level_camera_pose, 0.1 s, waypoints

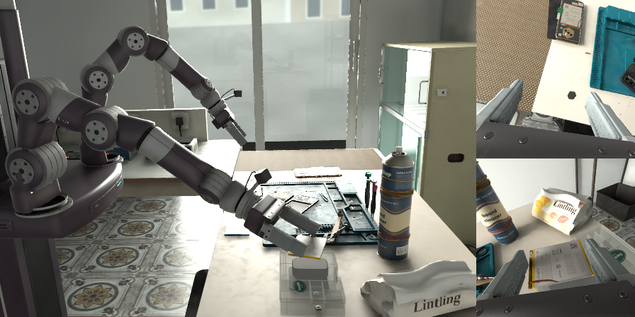R 123 410 808, 83 40 -37, -41 0 -91, 88. L -2 358 1494, 59 81 0, 1 -1 -100, 94. Camera 496, -1 28 96, 100 4 0
R531603452583540463459500409088 L500590623559581500501499400094

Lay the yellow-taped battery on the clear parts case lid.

R530604446584540464461500408085 L500589624
